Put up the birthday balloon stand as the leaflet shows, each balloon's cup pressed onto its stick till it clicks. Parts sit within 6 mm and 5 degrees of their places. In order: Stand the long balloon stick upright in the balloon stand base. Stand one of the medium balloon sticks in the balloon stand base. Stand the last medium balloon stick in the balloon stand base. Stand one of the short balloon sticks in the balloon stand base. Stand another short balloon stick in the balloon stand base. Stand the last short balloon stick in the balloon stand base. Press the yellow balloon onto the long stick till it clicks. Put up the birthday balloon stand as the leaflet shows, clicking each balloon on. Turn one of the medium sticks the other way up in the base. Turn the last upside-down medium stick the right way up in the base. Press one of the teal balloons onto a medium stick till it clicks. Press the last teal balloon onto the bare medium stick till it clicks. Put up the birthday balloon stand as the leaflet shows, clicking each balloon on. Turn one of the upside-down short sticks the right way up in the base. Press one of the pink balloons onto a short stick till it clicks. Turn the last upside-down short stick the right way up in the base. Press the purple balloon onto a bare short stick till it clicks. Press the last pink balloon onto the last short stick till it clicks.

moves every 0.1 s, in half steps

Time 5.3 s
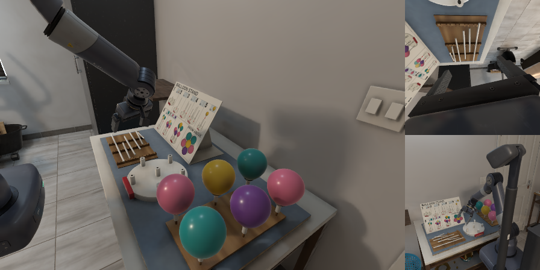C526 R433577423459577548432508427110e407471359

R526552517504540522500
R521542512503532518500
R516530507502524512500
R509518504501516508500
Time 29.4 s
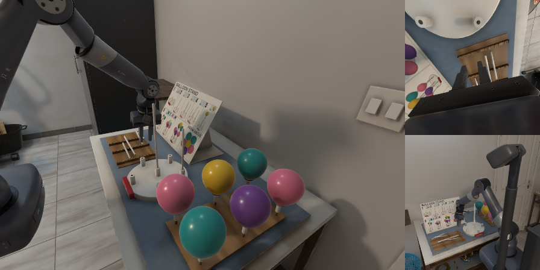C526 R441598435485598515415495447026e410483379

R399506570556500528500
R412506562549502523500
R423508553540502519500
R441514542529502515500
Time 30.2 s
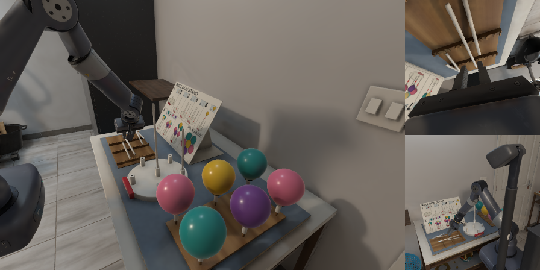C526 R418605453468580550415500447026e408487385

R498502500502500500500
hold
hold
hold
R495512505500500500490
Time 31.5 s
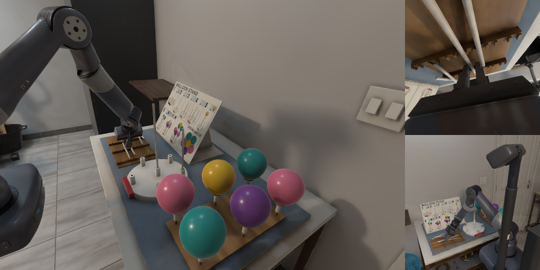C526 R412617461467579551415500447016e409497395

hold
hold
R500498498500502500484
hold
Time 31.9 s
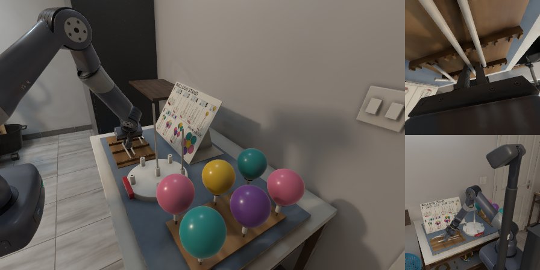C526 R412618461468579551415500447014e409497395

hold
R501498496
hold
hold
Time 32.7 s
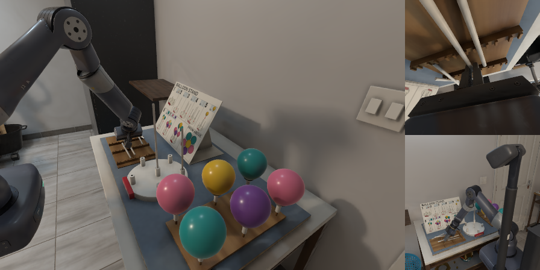C526 R412616461468579552415500447006e408496394

R506450491495498497500
R517446484489498494500
R536448475480496490500
R556456461468494484500
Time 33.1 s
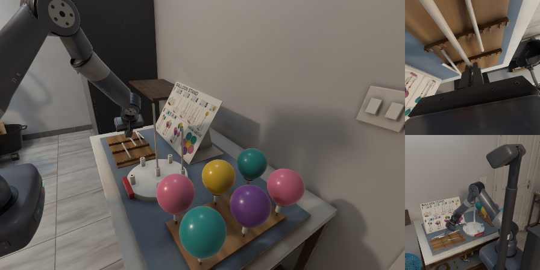C526 R416606458470584545416499446006e406489389

R573462447457494476500
R584466441448494471500
R588466438445496468500
R586470439444498464500
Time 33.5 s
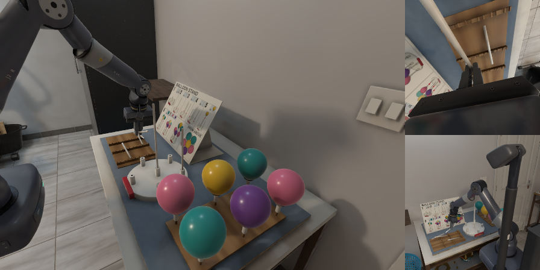C526 R433598447487599511418496443006e405486386

R582470440444500464500
R581468442444500464500
R579466442444500462500
R575466445446502461500
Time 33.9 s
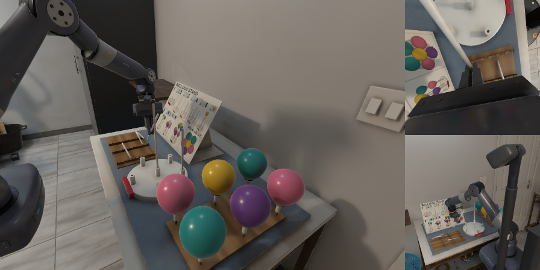C526 R451591435514595471416496446006e405490390

R570468448448502463500
R562472452453502466500
R555478455458500471500
R545486461465500476500
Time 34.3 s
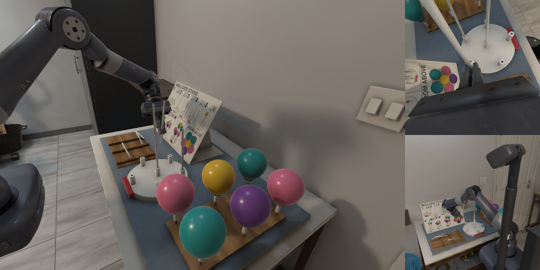C526 R465585425534574442414499448006e408498396

R538498464474502481500
R529510468483502487500
R517516472491500494500
R510516480
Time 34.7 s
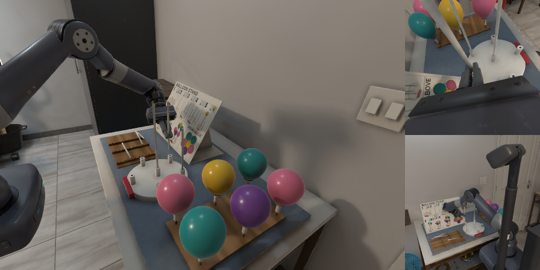C526 R471586419540561432414500449006e410503399

R504512489
hold
hold
hold
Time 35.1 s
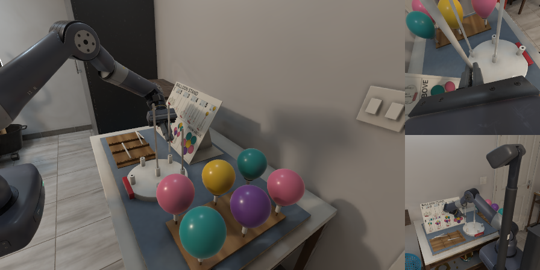C526 R472588417541561432414500449006e411504399

R499498496
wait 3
R500500498
R499506496
R499510496
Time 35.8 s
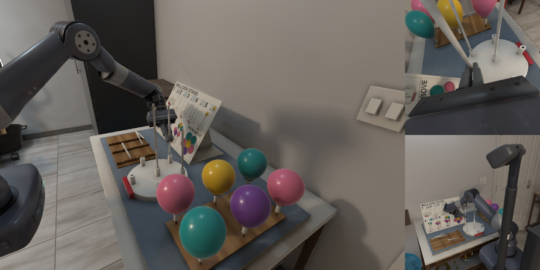C526 R472589417540561432414500449006e411504399

R499510496502500500500
R499510496
R499508496
R501506496
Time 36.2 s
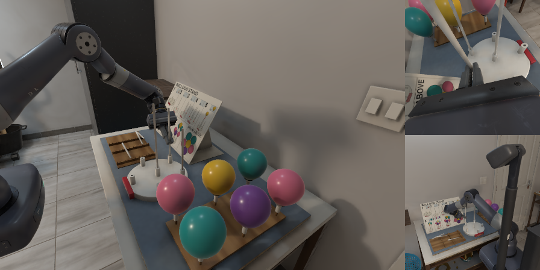C526 R472592417541561432414501449006e412505399

R501504494
R500502492
R501500494
R501500494
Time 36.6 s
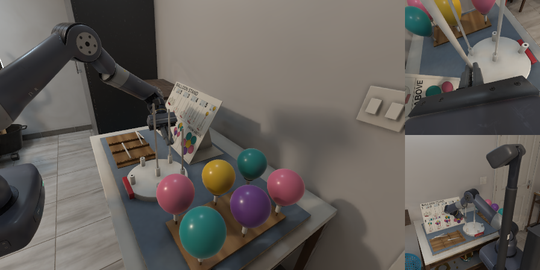C526 R472592417540561432414501449006e412505399

R501504494
R499506496
R499508496
R499510496
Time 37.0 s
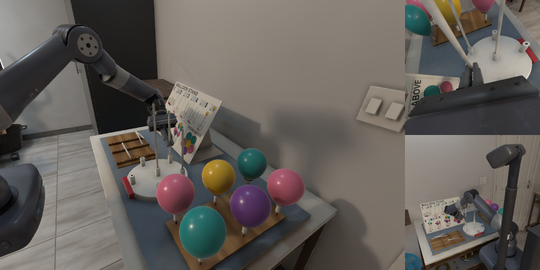C526 R472594417541561432414501449006e412506399

R499510496
R499510496
R499510496
R499510496
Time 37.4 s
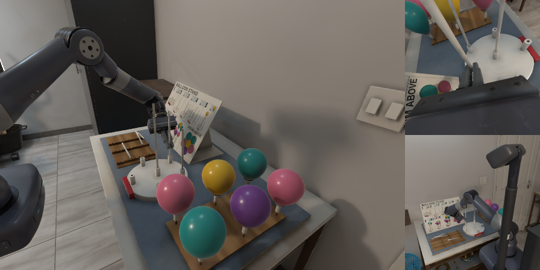C526 R472597417541561432414501449006e413508400

R499510496
R499510496
R501510496
R501510496
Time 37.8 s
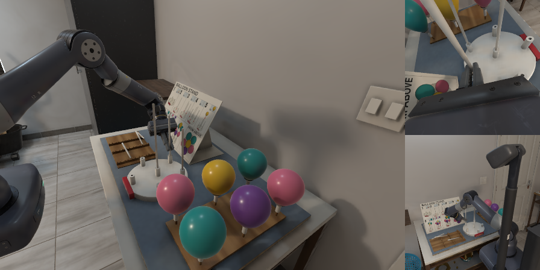C526 R472599417540561432414500449006e413509401

R499510496
R499508496
R499504496
hold
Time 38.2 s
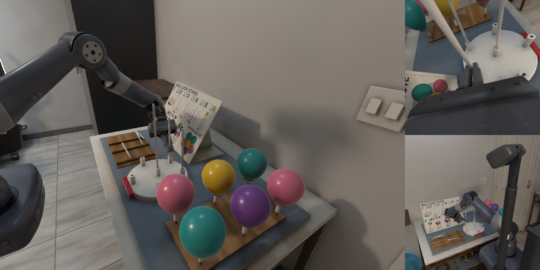C526 R472601417541561432414501449006e413510401

hold
R499498496500500500520
hold
hold
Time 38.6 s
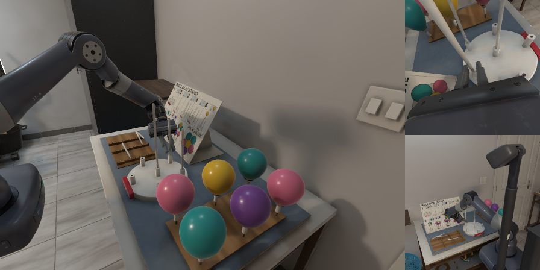C526 R472601416541561432414501449024e413510401

hold
R498496500
R490484514
R481472528502500502500
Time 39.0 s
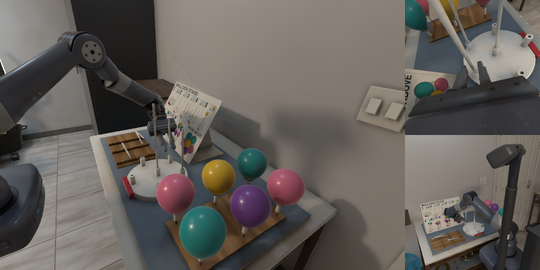C526 R471599419540561432414500449026e413510402

R469466539509500506500
R463470540517500513500
R458480535524498520500
R458494524532498527500
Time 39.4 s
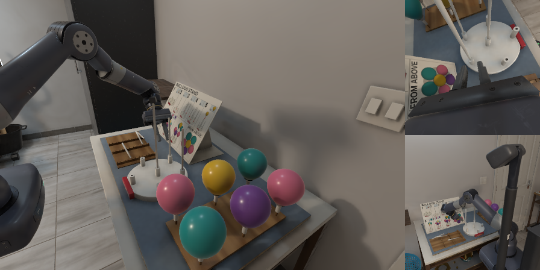C526 R463594427533574442415498448026e408504401

R451502520541498535500
R446506518548498538500
R444508517550498537500
R444508515550500539500
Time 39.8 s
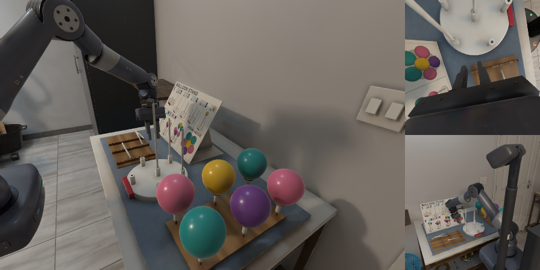C526 R452595432511595472417493445026e407492391

R444508515552500539500
R439508514554500539500
R439508514554500537500
R438506514554502537500
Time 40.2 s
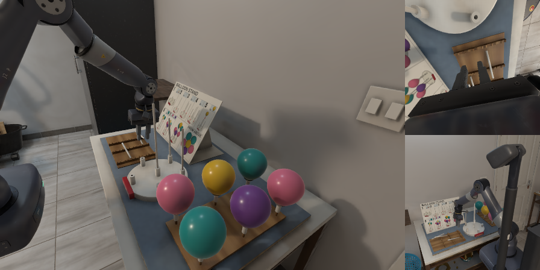C526 R439597435484598511419493442026e408484381

R436504514555504534500
R435504512555506532500
R437504512555506530500
R445504510550506527500
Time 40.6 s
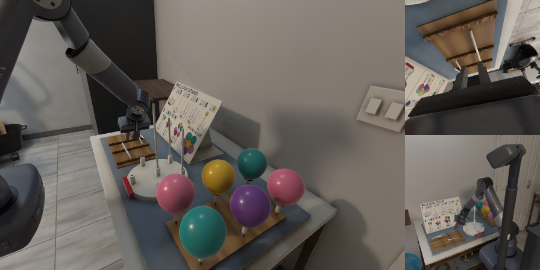C526 R425598438464580548418497443026e411482375

R456504506543506524500
R468506502536504520500
R478514502529504515500
R486518503521502512500
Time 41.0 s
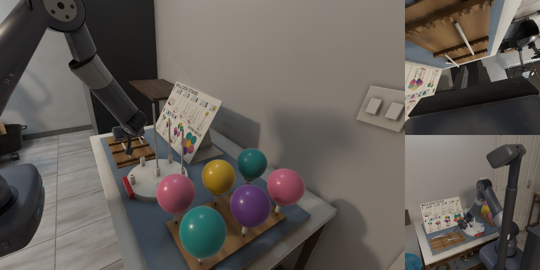C526 R419601439457561567416500446026e418487376

R492522501512502508500
R496520501
R496512499502500500500
hold
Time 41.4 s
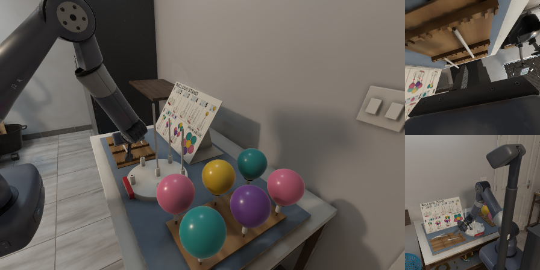C526 R418604440456557569416500446026e421492379

hold
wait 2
R498516500500498500493
R497534505500496502500
R495544507500496502500
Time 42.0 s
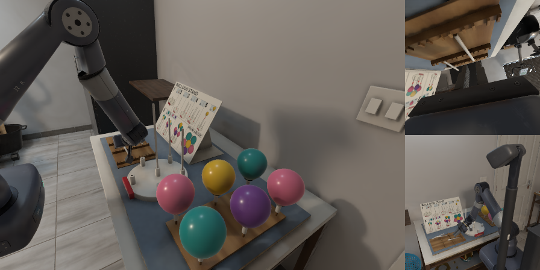C526 R418608440454557568417500445019e423495381

R495544505500496500500
R496538503
R498526500
R498512500
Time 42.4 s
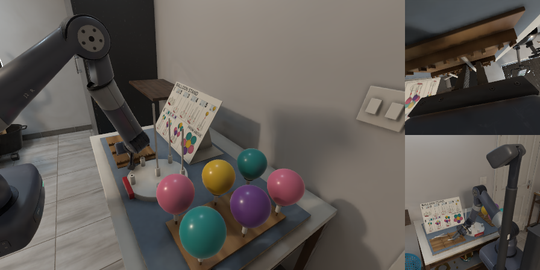C526 R417616442453557567418499443019e426502385

hold
hold
R500498498500500500481
hold
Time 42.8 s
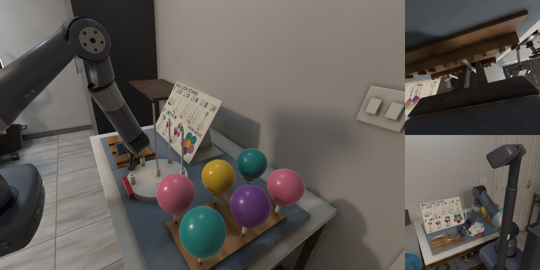C526 R417617442453557567418499443013e426502385

hold
hold
hold
hold
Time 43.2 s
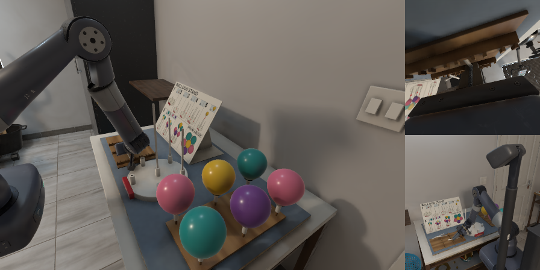C526 R417617442453557567418499443006e426502385

hold
hold
hold
R500482498
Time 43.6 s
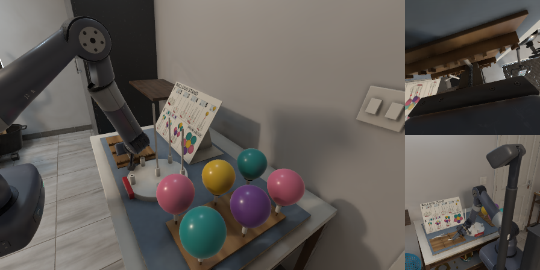C526 R417617442453557567418499443006e426502385

R501462496498500498500
R504448487495498493500
R508448478489494486500
R518456464481490477500
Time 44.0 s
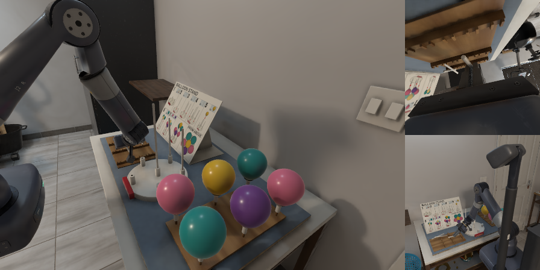C526 R418609440455561565418501442006e421492380

R527466450474488468500
R539470436466484460500
R547472424463482454500
R553476417462480450500
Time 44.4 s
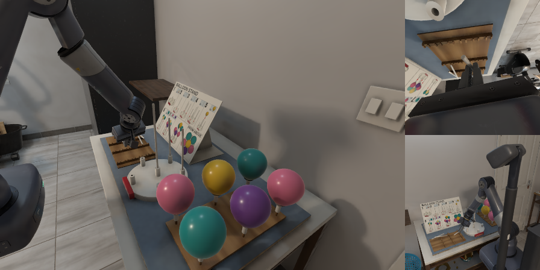C526 R426601427470585543427509432006e411479371

R553478417462482450500
R556478418462482448500
R557476416464480448500
R559476415464480448500
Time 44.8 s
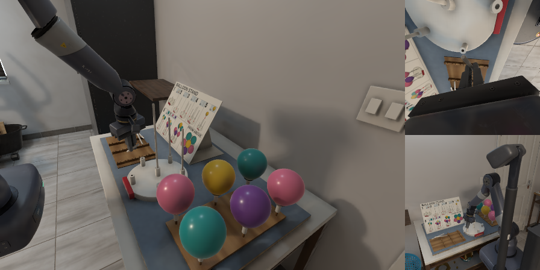C526 R438596410501599516442513420006e401471364

R561474413463478446500
R561472413465478446500
R561470415466478449500
R560470419468478451500
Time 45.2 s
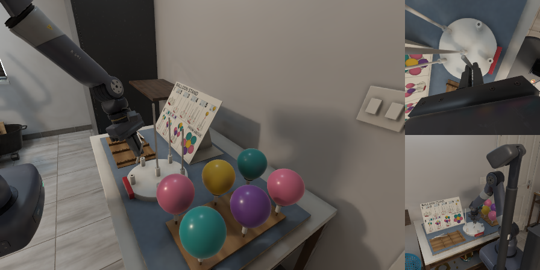C526 R451590392537593495460511409006e395467359

R557474424471478455500
R550480433476480462500
R546486444480484467500
R539498458483488477500
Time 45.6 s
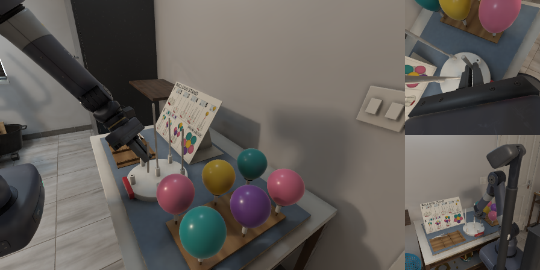C526 R462585378563576487476503403006e396466357

R533510471489492484500
R525516483
R517518491
R509512494
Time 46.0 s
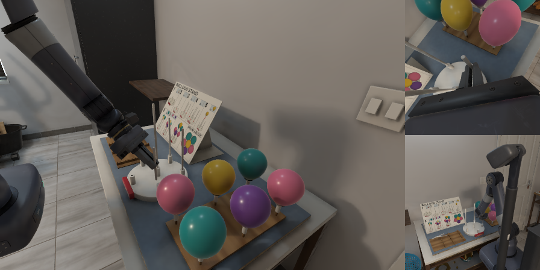C526 R468588374569571486480500402006e401469360

hold
hold
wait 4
R500502500
R502506502
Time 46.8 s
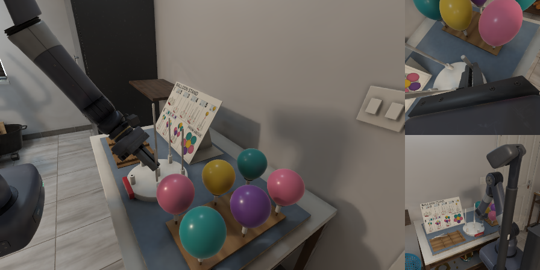C526 R468589374569571486480500402006e402470360

R502508502
R502510502
R503510504502500500500
R503510504
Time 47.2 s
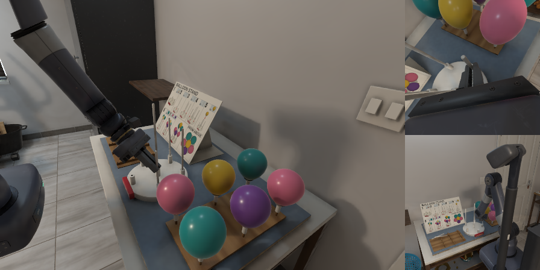C526 R469591375569571486480500402006e404471362

R502508500
R504508497
hold
R504502497
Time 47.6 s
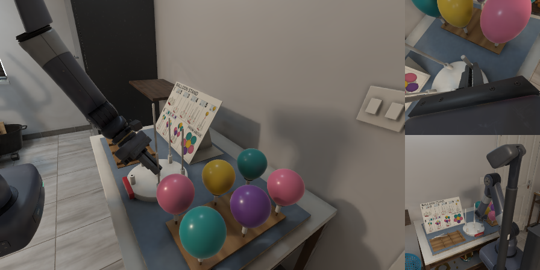C526 R470593375569571486480501402006e406473363

R504500497
R504502497
R504506497
R502508498
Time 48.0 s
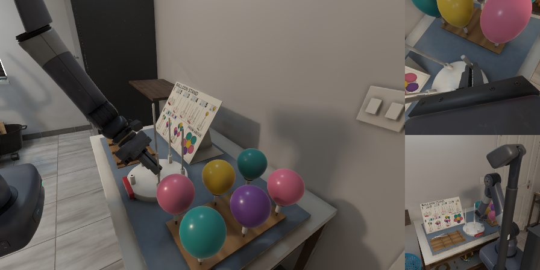C526 R470593375569571486480501402006e406473363

R502500498500500500500
hold
hold
hold
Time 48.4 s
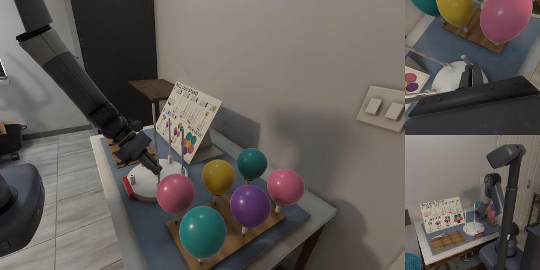C526 R470593375568572487480501402006e406472363

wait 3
R500500498
R500502498
R500504498
R500504498
